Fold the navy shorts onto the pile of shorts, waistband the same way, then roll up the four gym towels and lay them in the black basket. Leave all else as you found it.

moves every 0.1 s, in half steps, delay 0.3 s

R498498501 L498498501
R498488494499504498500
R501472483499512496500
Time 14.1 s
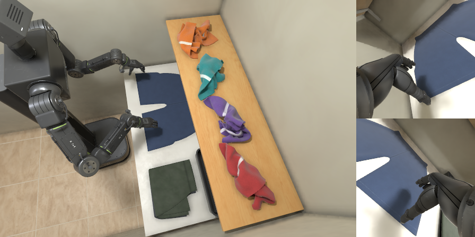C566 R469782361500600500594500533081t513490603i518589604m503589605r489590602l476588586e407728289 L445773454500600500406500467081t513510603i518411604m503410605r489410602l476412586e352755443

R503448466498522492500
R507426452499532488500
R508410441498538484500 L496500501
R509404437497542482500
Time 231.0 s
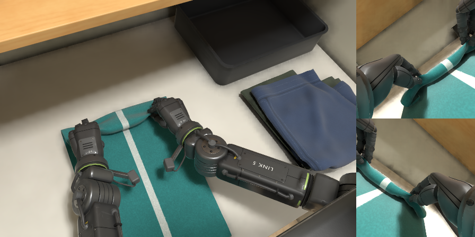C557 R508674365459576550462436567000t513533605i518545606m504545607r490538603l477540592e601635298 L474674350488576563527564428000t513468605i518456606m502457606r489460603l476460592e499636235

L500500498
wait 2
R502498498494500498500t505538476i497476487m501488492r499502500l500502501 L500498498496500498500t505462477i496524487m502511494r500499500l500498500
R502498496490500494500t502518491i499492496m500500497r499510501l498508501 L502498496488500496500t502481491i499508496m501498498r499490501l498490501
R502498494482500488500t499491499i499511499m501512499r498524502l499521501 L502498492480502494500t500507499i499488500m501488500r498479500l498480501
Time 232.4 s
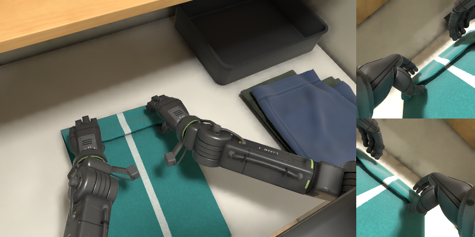C557 R509676362470590531454457578039t513514604i518565605m504565605r489564602l477566592e604634304 L475676347496590543530543415039t513486604i517434605m503435605r489436602l477434592e482633234

R498472508470496480500 L496472508466504490500
R494466514470496480500 L494464514466504490500
R492464518470496482500 L494462520466504490500
R488470524472496482500 L492468526466504490500
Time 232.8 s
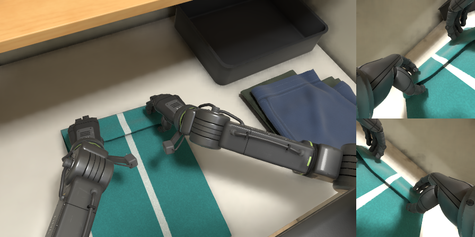C557 R510674361480597515448476582037t513514605i518564605m504564605r490565602l477566592e603631312 L475674346501597526530524408037t513486604i517436605m503436605r489435602l477434592e471629238

R486478530472496482500 L490476530468504490500
R486486534474496482500 L488486532470502490500
R486488536476498484500 L488490534472502492500
R488492530480498488500 L490492530478502494500
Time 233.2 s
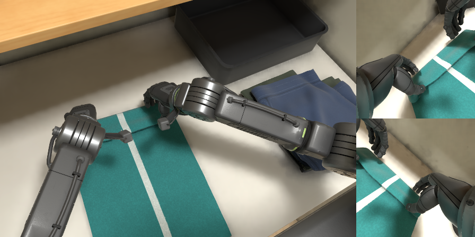C557 R509669364490599499445495583037t513514605i518564605m504564605r490565602l477566592e599628321 L474670349507599507529505404037t513486604i517436605m503436605r489435602l477434592e465625247

R490494524486498490500 L492494524484502496500
hold
R498496506 L498496504496500498500
R500496500498500500500
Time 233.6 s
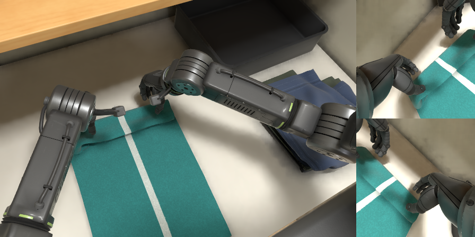C557 R506668369498599486444511582037t513514605i518564605m504564605r490565602l477566592e592624328 L472668354512599492527489404037t513486604i517436605m503436605r489435602l477434592e463621258

hold
hold
hold
R500504502500502498500 L500504504498502500500
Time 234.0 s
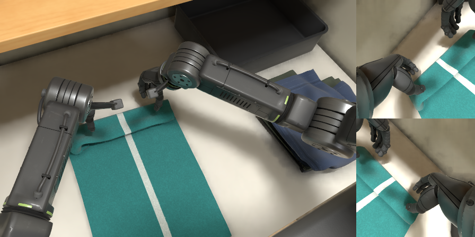C557 R506668370500599483444514582037t513514605i518564605m504564605r490565602l477566592e589623330 L472668355513599489527486405037t513486604i517436605m503436605r489435602l477434592e463620262

R498510506498502498500 L498508508496504500500
R496518510494504496500 L496516512492506498500
R496522512492504494500 L494522514490506498500
R498528510490504494500 L496526512490504498500
R498528504492502494500 L498528510492504498500
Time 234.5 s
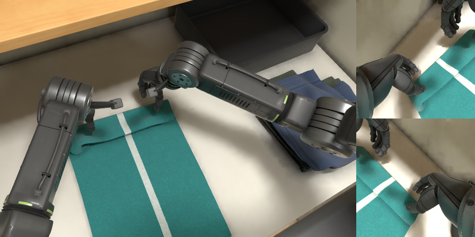C557 R506668371501598483445515582037t513514605i518564605m504564605r490565602l477566592e589622330 L472668355513598488526485405037t513486604i517436605m503436605r489435602l477434592e463620263

R500530502494502496500 L500530504494502498500
R500530498 L500530502494502498500
R502528498496500498500 L500528500
R500526498 L500526500496500500500
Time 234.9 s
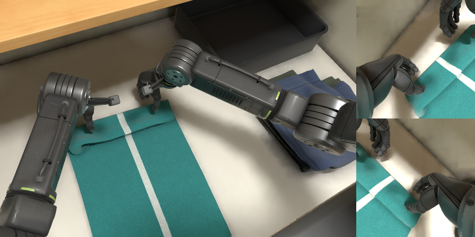C557 R505673373503597478447521582037t513514605i518564605m504564605r490565602l477566592e585622331 L471673357514598483523480405037t513486604i517436605m503436605r489435602l477434592e465618268

R500520498 L500520500
R500514498 L500514500498500500500
L502508498
hold
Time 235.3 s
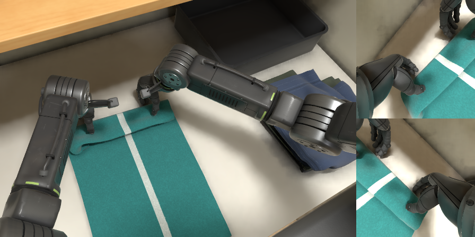C557 R505678373505597475447524582037t513514605i518564605m504564605r490565602l477566592e583622330 L471677358515597480522477405037t513486604i517436605m503436605r489435602l477434592e467618270

hold
hold
R502500500 L500500498
Lt499500500
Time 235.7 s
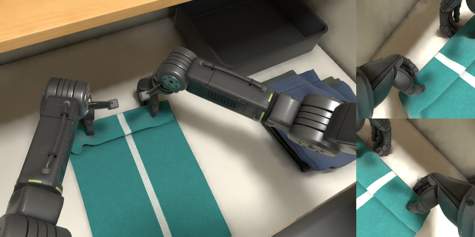C557 R505679373505597475447524581037t513514605i518564605m504564605r490565602l477566592e582622330 L471679358515597479522476406037t513486604i517436605m503436605r489435602l477434592e467618271

Rt500505500i500495500m500495500r500495500l500497500 Lt500495500i500505500m500504500r500505500l500505500
L500500500
R500500500t500505500i500495500m500495500r500495500 Li500505500m500504500r500505500
Rt500505500i500495500m500495500r500495500l500497500 Lt500496500i500505500m500504500r500505500l500505500
Rt500505500i500495500m500495500r500495500 Lt500496500i500505500m500504500r500505500
Rt500505500i500495500m500495500r500495500l500497500 Lt500496500i500505500m500504500r500505500l500505500
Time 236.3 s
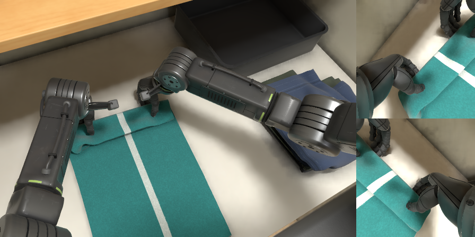C557 R505680373505597475447524581030t513517605i518560605m504560605r490560602l477564592e582622330 L471680358515597479522476406030t513483604i517440605m504440605r490440602l477438592e467618271

R500498500t500506500i500495500m500495500r500495500l500497500 Lt500495500i500505500m500504501r500505500l500505500
Rt500507499i500495500m500495500r500495500l500496500 L500500500t500495500i500505500m500504501r500505500l500505500
Rt500507499i500494500m500495500r500495500l500496500 Lt500494500i500506500m500505500r500505500l500505500
Rt499507500i500494500m500494500r500495500l500495500 Lt500493500i500506500m500506500r500505500l500505500
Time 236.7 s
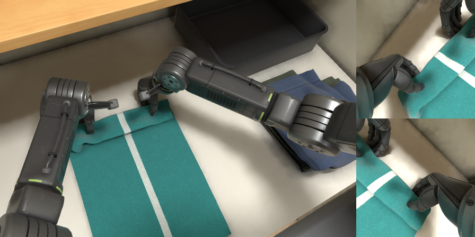C557 R505680373505597475447524581022t513520605i518555605m504555605r490555602l477561592e582622330 L471680358515597479522476406024t513481605i517445605m504444605r490445602l477443592e467618271

Rt499506500i500494500m500494500r500495500l500494500 Lt499493500i500507500m500506500r500505500l500505500
Rt499506500i500493500m500494500r500495500l500494499 Lt499491499i500507499m500506499r500505500l500505500
Rt500509499i500493499m500494499r500495500l500494499 Lt499491499i500508499m500506499r500505500l500506500
Rt500509499i500492498m500494499r500495500l500494500 Lt500490499i500507499m500506500r500505500l500506500
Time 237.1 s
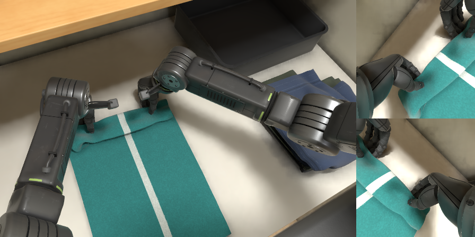C557 R505679373505597475447524581011t513525605i518549606m504549606r490549602l477555592e582621330 L470680358515597479522476406014t513477605i518451606m504450606r489451602l477449592e468618271

Ri500492498m500493499r500494500 Lt500496499i500507498r500505500l500506500
Rt500504499r500495500l500495500 Lm500505500r500505500l501505500
Rt501517495i498492497m500495497l500492500 Lt500491498i499503499m500502499
Rt503535485i497484493m500491494 Lt502475492i498510496m500505497
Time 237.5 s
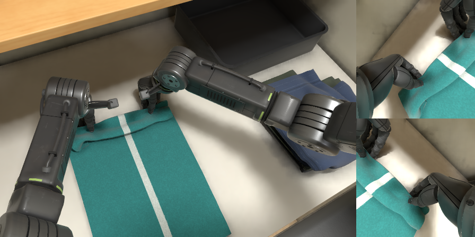C557 R505679373505597475447524581004t513528606i518544606m504544606r490543603l477548592e582621330 L470679358515597479522476406005t513474606i518456606m504456606r489457602l476456592e468618271

Rt506547472i497477487m501487492 Lt504461481i498518491m501508494
Rt507548469i497475486m502486492 Lt507454471i498525486m501512492
R502502500
hold
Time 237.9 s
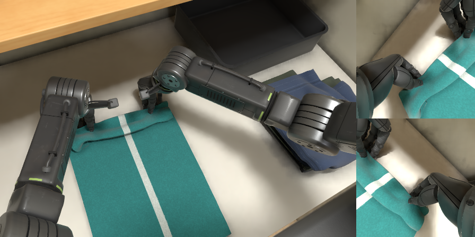C557 R505679373505597475447524581000t513529606i518542605m502542606r490539603l476540592e582621330 L471679358515597479522476406002t512472606i517456606m503457606r489461602l477460592e468618272

R502500498m502486492 L500498498502500500500
R504492496506500502500 L500492496508500502500i497526486
R506482492512502508500 L500484492516498504500m501513493
R508472488524502514500e546514488 L502472486526498508500
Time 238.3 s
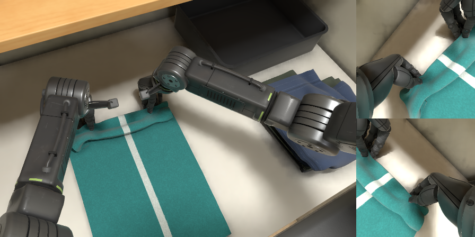C557 R505679373505597475447524581000t513531606i518543606m503543606r490539603l477539592e582621330 L471679358515597479522476406000t513469605i517456606m504457605r489461602l477460592e468618272

R512466482532504520500 L506466480534496510500i497526485
R514464478536504522500 L508464474540496512500t506457472m502513493
R514468474538504524500 L508470472544496512500i496527485
R514476472540504524500 L510476470546496512500
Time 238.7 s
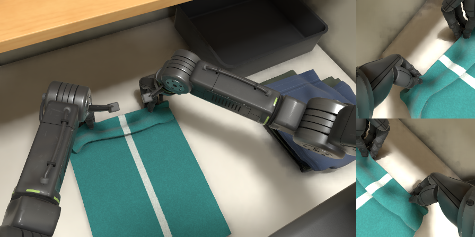C557 R505677372500598482447515583000t513531606i518543606m503543606r490539603l477539592e585623329 L470677358512598488524485404000t513469605i518456606m502458605r489461602l477460592e466619267

R514482470540504524500 L510482470546496512500
R514490470540504526500 L512488468546496512500
R514494468540504526500 L512494466546496512500
R514498468540504526500 L514498466546496512500
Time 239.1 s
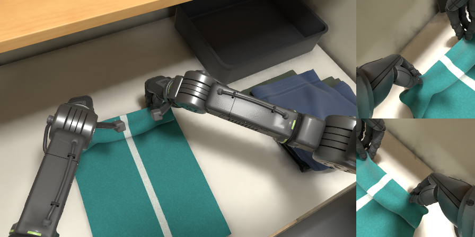C557 R507672369488599503449491585000t513532606i518543606m503543606r490539603l477539592e595627323 L472672355506599511526509404000t514468605i519456606m503457606r489461602l477460592e465624254

R514498466540504526500 L514500466546496512500t506458472
R516502466540504526500e523522418 L514502466548496512500
R514506466540504524500e515520416 L512504466546496512500
R514510470538504522500e507516422 L512510468542498512500
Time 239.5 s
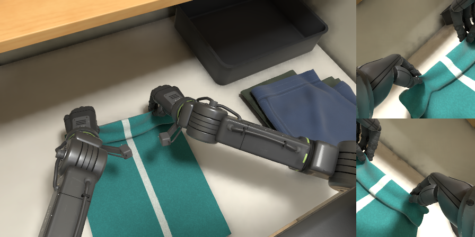C557 R508671365475594525454466582000t513532605i518543606m503543606r490539603l477539592e602631313 L473671351499594535527534410000t514467605i519455606m503457606r489461602l477460592e471629241

R512514472534504520500e499512432 L510514472538498510500
R510514476528502516500e496506452 L508516478530498508500
R506512482520502512500e496504470 L506514482522496506500
R504506488e498502484
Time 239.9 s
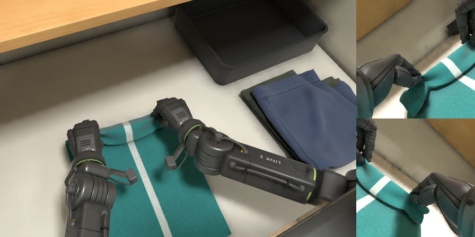C557 R510672361464582544461444573000t513532605i518543606m503543606r490539603l477539592e605634300 L475671347493582557526556422000t514467605i519455606m503457606r489461602l477460592e485634231

R502502494506500504500m502485491e498502494 L502504492
L502500496504500502500
hold
hold
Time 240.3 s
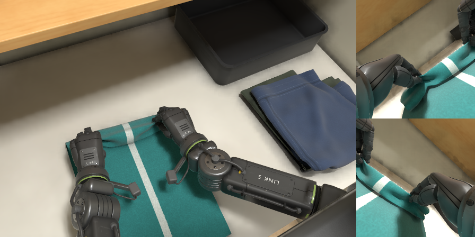C557 R511673359460575553466434567000t513532605i518543606m503543606r490539603l477539592e604635294 L476673344490575566525566429000t514467605i519455606m503457606r489461602l477460592e499636229

L500498498500500500500
hold
hold
L500498498
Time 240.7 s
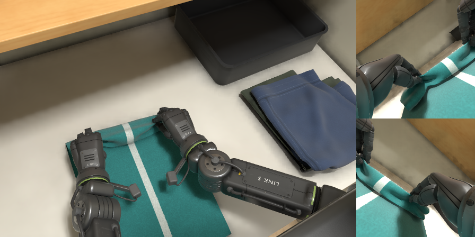C557 R511673359459574553466433566000t513532605i518543606m503543606r490539603l477539592e604635293 L476673344490574567524567430000t514467605i519455606m503457606r489461602l477460592e500636229

R502494496 L502494496
R504488492 L502488492
R508480488 L504480486
R510476482 L506476482
R512478476 L508478476
